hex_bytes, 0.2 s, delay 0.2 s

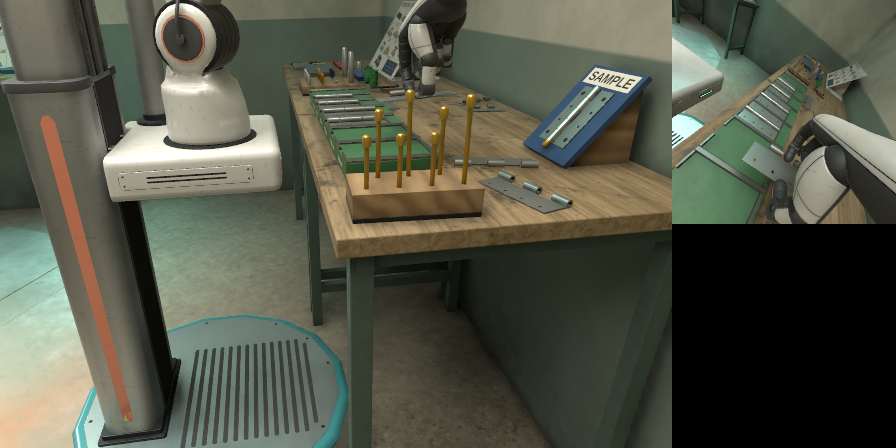R 150 183 934, 0 100 -6, -15 6 99, 20, tips 25 38 155, 24 94 157, 9 64 89, -14 60 79, -31 60 72. Base. Camera 1118, -1 43 90, 100 2 0

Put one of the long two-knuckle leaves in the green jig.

93D6518B5837800808F6F800800800800800800800800800800800800800800800800800800
